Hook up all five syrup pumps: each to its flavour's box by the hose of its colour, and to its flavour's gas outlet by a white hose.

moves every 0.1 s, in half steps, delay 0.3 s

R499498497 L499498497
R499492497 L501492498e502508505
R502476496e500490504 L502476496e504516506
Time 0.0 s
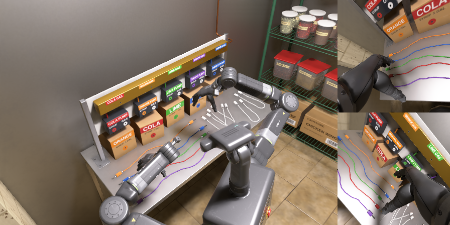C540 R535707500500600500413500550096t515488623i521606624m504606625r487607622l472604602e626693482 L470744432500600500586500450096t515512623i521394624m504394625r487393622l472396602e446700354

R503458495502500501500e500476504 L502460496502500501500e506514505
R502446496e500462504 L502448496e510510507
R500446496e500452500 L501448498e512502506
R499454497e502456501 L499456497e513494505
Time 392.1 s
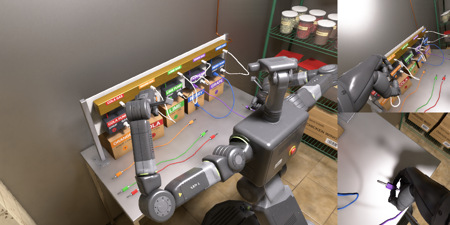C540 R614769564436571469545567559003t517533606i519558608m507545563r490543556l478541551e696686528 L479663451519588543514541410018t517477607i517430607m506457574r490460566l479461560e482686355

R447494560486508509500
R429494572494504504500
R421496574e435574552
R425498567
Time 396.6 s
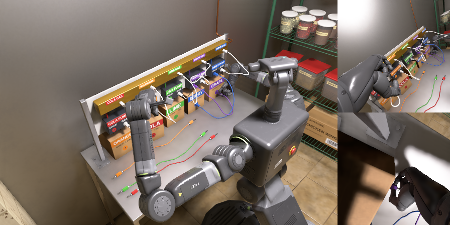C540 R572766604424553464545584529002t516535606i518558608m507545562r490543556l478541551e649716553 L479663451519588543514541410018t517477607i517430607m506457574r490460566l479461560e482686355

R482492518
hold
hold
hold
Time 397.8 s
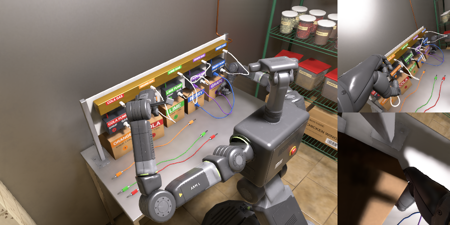C540 R570766606424554464546584529002t514535606i518559608m507545562r490543556l478541551e643716554 L479663451519588543514541410018t517477607i517430607m506457574r490460566l479461560e482686355

R497494501
R502496496
R505496496e519492498
R503496495
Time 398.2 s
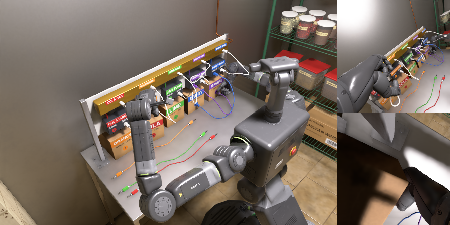C540 R570766606423554465546584529002t514535605i518559608m507545562r490543556l478541551e643716554 L479663451519588543514541410018t517477607i517430607m506457574r490460566l479461560e481686355

R502496496
hold
hold
R501498498t502514492i503484491 L507502504495496497500
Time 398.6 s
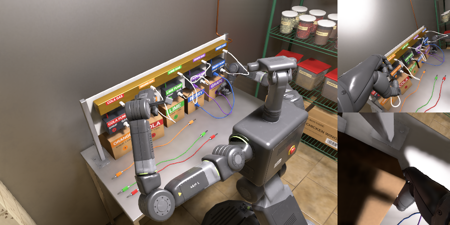C540 R570766606423553465545584530002t516535606i518559608m507545562r490543556l478541551e647715554 L478663452519588543515540410018t517477607i517430607m506457574r490460566l479461560e482686355

R500498500t499500500i500499500 L516510513488490496500
Rt500499500i499500500 L535526532482484495500
Rt500498499i499501499 L552542547479482493500
R505498498t501498499i500501499 L562556554477480493500
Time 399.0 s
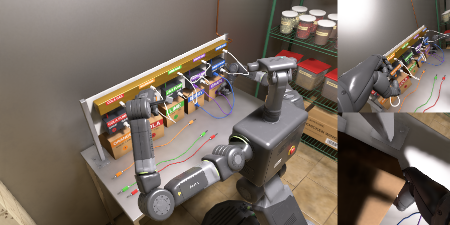C540 R570766606423553464545584530002t516535606i519559609m507545562r490543556l478541551e646715554 L479664452520589541517538409018t517477607i517430607m506457574r490460566l479461560e481685356

R513494497t500497500i500501499 L567564557476482494500
R524488497t500492501i499508499m500499504r500498503l500499502 L569570554479484493500
R531486496t500491501i499511499m500498507r500497504l500498505 L571572550482484495500
R537484490t500494500i499508499m499499508r500497504 L568574546485486494500e490454546
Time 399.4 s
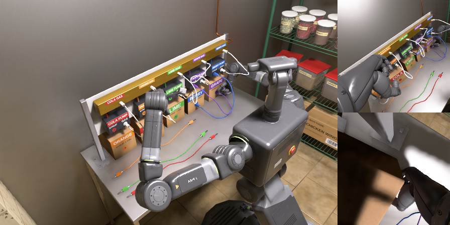C540 R571766606423553464545584530007t517532606i518562609m507545562r490543556l478541551e646715554 L490674461519594529530522407018t517477607i517430607m506457574r490460566l479461560e479680360

R540484484i500502500m499500506r500499505 L568574546487488495500
R537488476m500500505r500500504l501500502 L567576546488488496500
R535492471m500500503r500501503 L565578545488490496500
R541488465i500499500m500500502r500500502l500500502 L561578543491492495500
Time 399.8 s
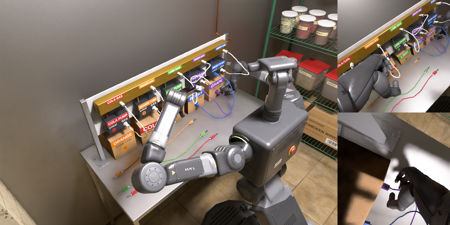C540 R576764605423553465545584530019t516524606i517571608m507543569r490540560l478540555e652714553 L503687471520596519539510409018t517477607i517430607m506457574r490460566l479461560e476671369

R547484461r500500502l500500502 L559580544495494497500e495458592
R552478459 L557584543496496498500
R553472462 L554582544
R556466461 L552584547
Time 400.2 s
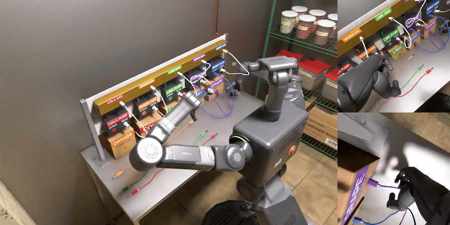C540 R584762599423553465545584530019t516523606i517570608m506544574r490540564l479539558e663712549 L516704480521597512546501411018t517477607i517430607m506457574r490460566l479461560e474661385

R557462464502496501500 L549586550
R559454463505492503500 L541586551
R562446462512486504500 L536586552e511538614
R565434461518480505500 L527584557
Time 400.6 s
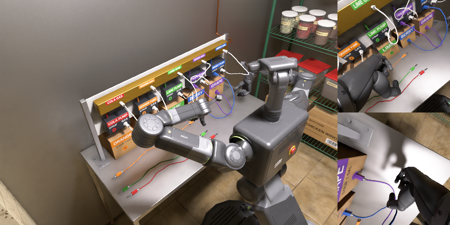C540 R597756590423553465545584530019t516523606i517570608m506544574r490540566l478539559e677706544 L530724491522597511547499412018t517477607i517430607m506457574r490460566l479461560e473657409

R566426464522476505500 L520582562
R563422465524472506500 L508578567
R555422468526472507500 L498570569e521550565
R544422471528472507500 L485558569
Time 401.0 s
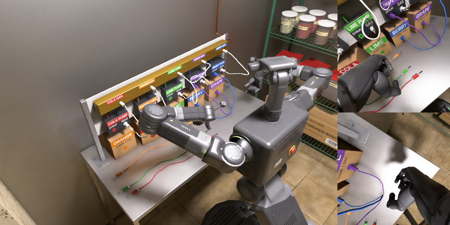C540 R611744583426555462538582543019t516523606i517570608m506544574r490540566l478539559e690695534 L537743503522597511547499412018t517477607i517430607m506457574r490460566l479461560e476665433

R537424472527470505500e534468443 L476548569
R530428473527470505500 L468540567
R524428476526470507500 L463534567
R518432478526472507500 L458526564
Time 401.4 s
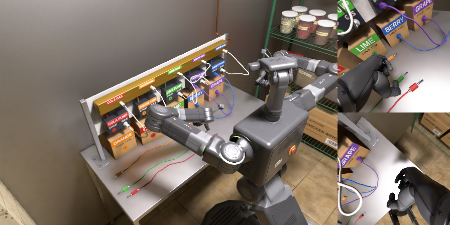C540 R622729577431560459524572565019t516523606i517570608m506544574r490540566l478539559e700681521 L537757518522597511547499412018t517477607i517430607m506457574r490460566l479461560e479676447

R513432480526472507500 L457520561e512512520
R507434479528472507500 L459514553e511508517
R504438479526472507500 L465508543e511502514
R499438479526472507500 L467504537
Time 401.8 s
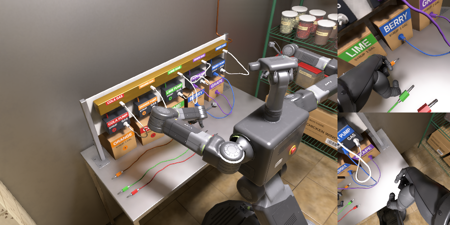C540 R627716572437565457508561579019t516523606i517570608m506544574r490540566l478539559e705678511 L531764530522597511547499412018t517477607i517430607m506457574r490460566l479461560e481683452

R495440479526470507500 L470502532
R488440480528470507500 L482500518
R485442481528472507500 L493500505
R481444479526472507500
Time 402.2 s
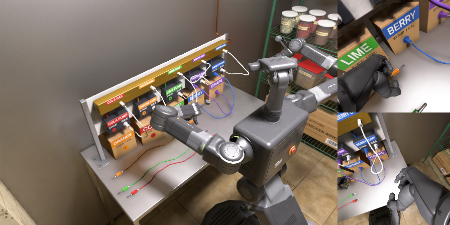C540 R629702568443571458486542590019t516523606i517570608m506544574r490540566l478539559e707678506 L523766541522597511547499412018t517477607i517430607m506457574r490460566l479461560e483684455

R480446478527472505500
R477448479529472506500
R473452479526472507500
R470452480526472507500
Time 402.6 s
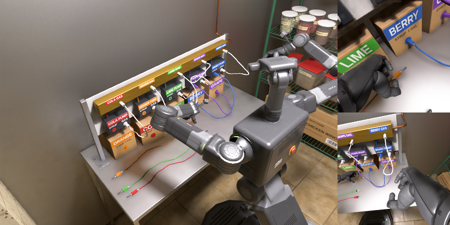C540 R626690564448576461465522591019t516523606i517570608m506544574r490540566l478539559e708681507 L521767543522597511547499412018t517477607i517430607m506457574r490460566l479461560e484684455

R465452480526472507500
R463454481528472507500
R461456480526472507500
R459458479526472507500
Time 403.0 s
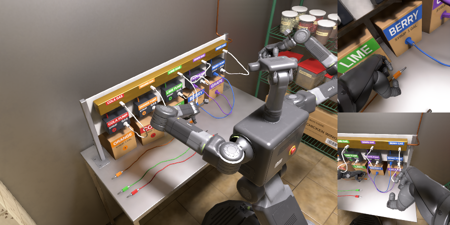C540 R621681560452581467447503585019t516523606i517570608m506544574r490540566l478539559e706683511 L521767543522597511547500412018t517477607i517430607m506457574r490460566l479461560e484684455

R458460481528470507500
R456464480528470507500
R455466482528472507500
R454470481526472507500
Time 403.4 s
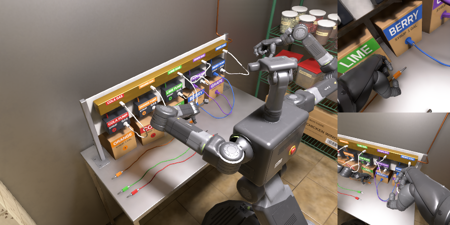C540 R613672557454585474431485571019t516523606i517570608m506544574r490540566l478539559e702686519 L521767543522597511547500412018t517477607i517430607m506457574r490460566l479461560e484684455

R455472482526472507500
R464476483526474507500
R471482487524476506500
R480490490518482505500
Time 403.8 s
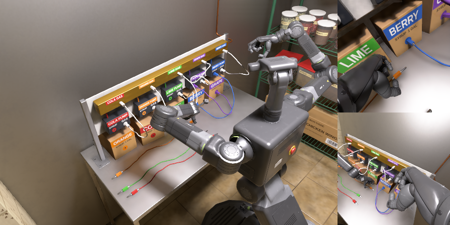C540 R604666553455587481419469550019t516523606i517570608m506544574r490540566l478539559e695688529 L521767543522597511547500412018t517477607i517430607m506457574r490460566l479461560e484684455

R490494493512488504500
hold
R499496497502498501500
R499498497
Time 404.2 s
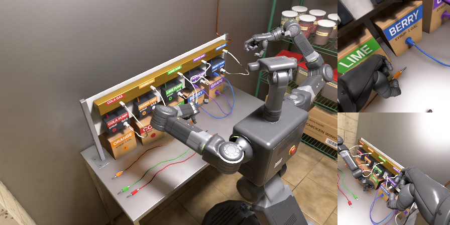C540 R599663552454588488414460532019t516523606i517570608m506544574r490540566l478539559e689690535 L521767543522597511547499412018t517477607i517430607m506457574r490460566l479461560e484684455

hold
hold
hold
hold
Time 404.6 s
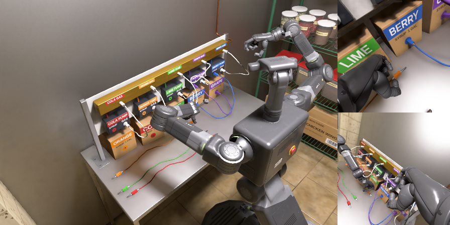C540 R599663552454588488414459530019t516523606i517570608m506544574r490540566l478539559e689690535 L521767543522597511547499412018t517477607i517430607m506457574r490460566l479461560e484684455

R496496494 L496498495
L496498494
hold
L499498497
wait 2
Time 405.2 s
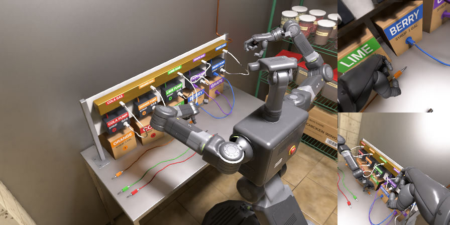C540 R598663551454588488414459530019t516523606i517570608m506544574r490540566l478539559e689690535 L521767542522597511547499412018t517477607i517430607m506457574r490460566l479461560e484684455

L493512505
L488528514
L489542512501502503500
L495544511
L499540506e503546504
L501530503e499540497
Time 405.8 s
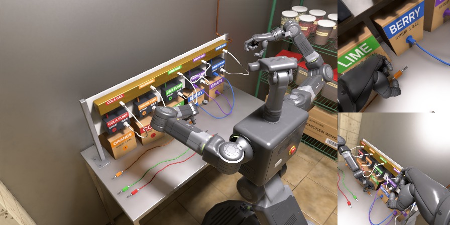C540 R598663551454588488414459530019t516523606i517570608m506544574r490540566l478539559e689690535 L520770544522597511547499412018t517477607i517430607m506457574r490460566l479461560e484686456

L499516497
hold
hold
hold
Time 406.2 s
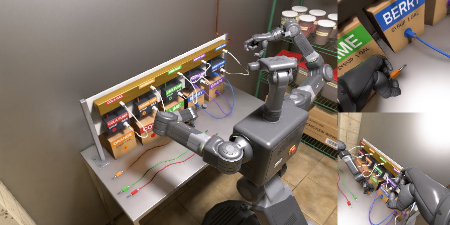C540 R598663551454588488414459530019t516523606i517570608m506544574r490540566l478539559e689689535 L519778546521597511547500412018t517477607i517430607m506457574r490460566l479461560e485695457

Lt500498500i500502500
Lt500495500i500505500
hold
Li501505500
Li501505500
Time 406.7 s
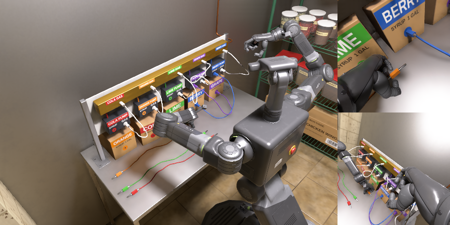C540 R598663551454588488414459530019t516523606i517570608m506544574r490540566l478539559e689689535 L519778546521597511547500412018t517476606i517430607m506457574r490460566l479461560e485696457

Li501505500
Lt500498501i500505500
Lt500497501i500505500
Lt500499500i500502499
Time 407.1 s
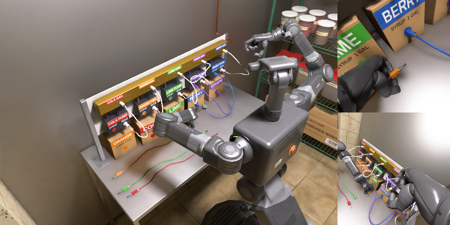C540 R598663551454588488414459530019t516523606i517570608m506544574r490540566l478539559e689689535 L519778546521597511547500412010t518472606i518436608m506457574r490460566l479461560e485696457

Lt500493497i501507496m500500498r500500498l500499498
Lt501487494i502512493m500500497r500500497l501500497
Lt501486494i502513493m500500497r500500497l501500497
Lt501490496i502510496m500500497r500500497l501500497
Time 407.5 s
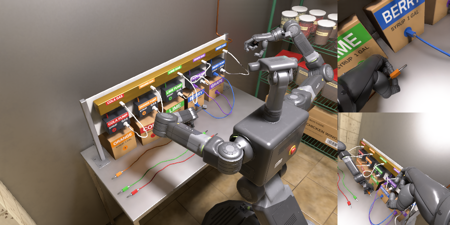C540 R598663551454588488414459530019t516523606i517570608m506544574r490540566l478539559e689689535 L519778546521597511547500412007t518471606i518439608m506457574r490460566l479461560e485696457

Lt501492497i501507497m500500497r500500497
Lt501491496i501509496m500500497r500500497l500500498
Lt501489495i502511495m500500497r500500497l500500498
Lt501488494i502513494m500500497l500500498
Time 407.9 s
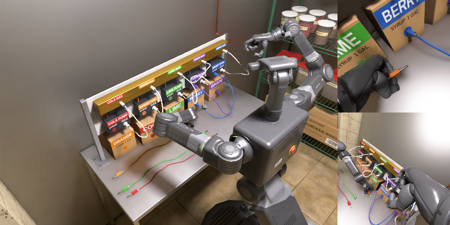C540 R598663551454588488414459530019t516523606i517570608m506544574r490540566l478539559e689689535 L519779545521597511547500412003t517468605i518442606m506457571r490460563l479461557e485696457

Lt502487493i503514493m500500497r500499497l500499498
L505498491m500500497
L516494477m500499498l500499499
L525490465t501489494i502512494r499499499l500499499
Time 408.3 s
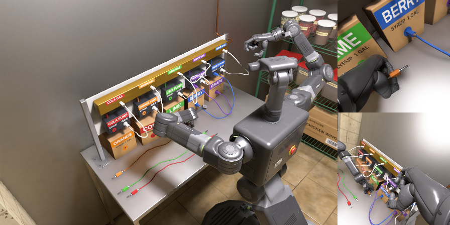C540 R598663551454588488414459530019t516523606i517570608m506544574r490540566l478539559e689689535 L519778545521597511547500412003t517467606i518441607m506457567r490460559l479461553e485696457

L526488462t501493496i502508496m500499499
L528486458t501495497i501506498m500499499r500499499l500499499
L531484448r500498499e488490485
L530482441e485486481
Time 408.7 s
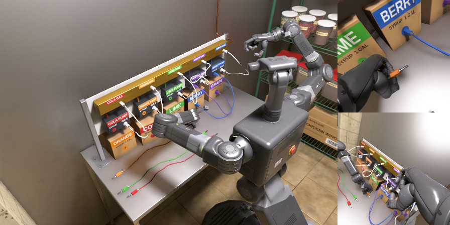C540 R598663551454588488414459530019t516523606i517570608m506544574r490540566l478539559e689689535 L522778542521597511547500411003t517467606i518441607m506456564r490459557l478459552e483696455

L527480439i501507497e484488478
L523476438e483488476
L520474436499500497500i501508496e482486473
L513474435497496492500i501507497
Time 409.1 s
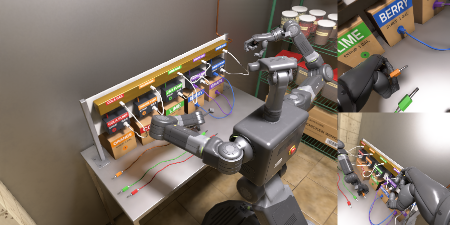C540 R598663551454588488414459530019t516523606i517570608m506544574r490540566l478539559e689690535 L528775532521597512547501412004t518467606i518441608m506455563r490457556l478458551e480694452

L505474437496490487500
L500474444497484480500t501493496i502508496
L495476448496482478500t500495496i501507496
L491478452495480475500t500495497i501507497
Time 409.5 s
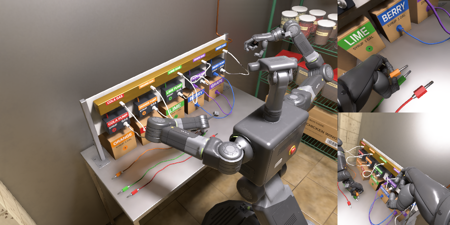C540 R598663551454588488414459530019t516523606i517570608m506544574r490540566l478539559e689690535 L533770519523597512548499412004t518467606i518441608m506455563r490457556l478458551e476692445

L489478456495480475500e478492446
L485478459496478473500e480492443
L484478460494478472500
L482478461494478472500
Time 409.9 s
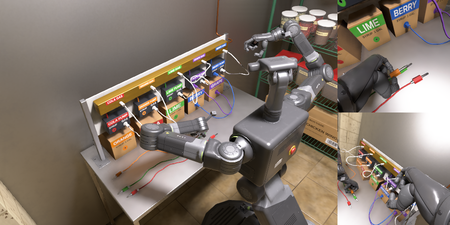C540 R598663551454588488414459530019t516523606i517570608m506544574r490540566l478539559e689690535 L533765508536593513558489419004t518467606i518441608m506455563r490457556l478458551e471692434

L481478463495478470500
L480480465495476470500
L480482465495476470500
L477482466493476470500
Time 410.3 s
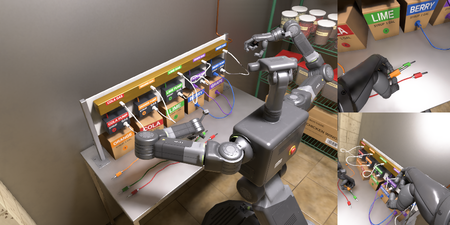C540 R598663551454588488414459530019t516523606i517570608m506544574r490540566l478539559e689689535 L530760500551585516566474430004t517467606i518440608m506455563r490457556l478458551e467691421

L476482468493476470500
L477482470495476470500
L476482472496474469500e505496437
L476482472496474469500
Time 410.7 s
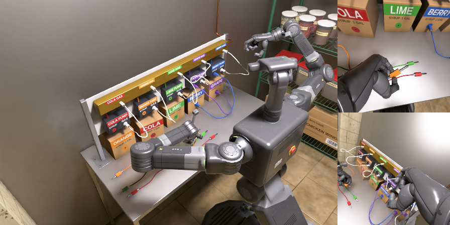C540 R598663551454588488414459530019t516523606i517570608m506544574r490540566l478539559e689689535 L526756493565573524570456443004t517467606i518440608m506455563r490457556l478458551e465692407

L475482474493476470500
L475484474493476470500
L474484476495476470500
L477484475496476469500
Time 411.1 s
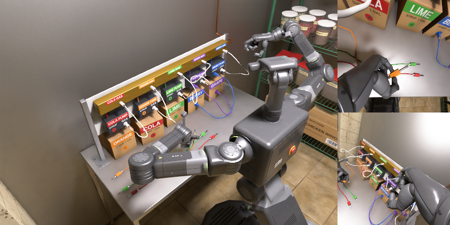C540 R598663551454588488414459530019t516523606i517570608m506544574r490540566l478539559e690689535 L523752488573560533568441456004t517467606i518440608m506455563r490457556l478458551e466691393

L476484476494476468500
L475484478493476470500
L475484478495476470500
L475484478495476470500
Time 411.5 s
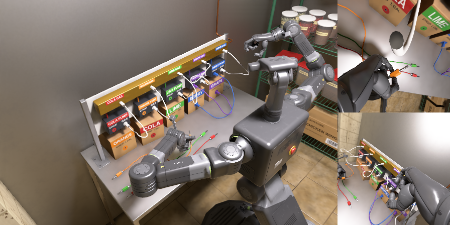C540 R598663551454588488414459530019t516523606i517570608m506544574r490540566l478539559e690689535 L518748482578543546558424472004t517467606i518440608m506455563r490457556l478458551e469692381

L475482478493474470500
L476482481495476470500
L474482480495476470500
L473482482495476470500
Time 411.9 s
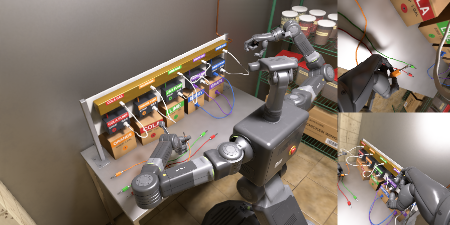C540 R598663551454588488414459530019t516523606i517570608m506544574r490540566l478539559e690689535 L513744478576528558544411485004t517467606i518440608m506455563r490457556l478458551e472693371

L473480482494476468500
L466476483496476469500
L458470481494476472500
L443460489496482478500
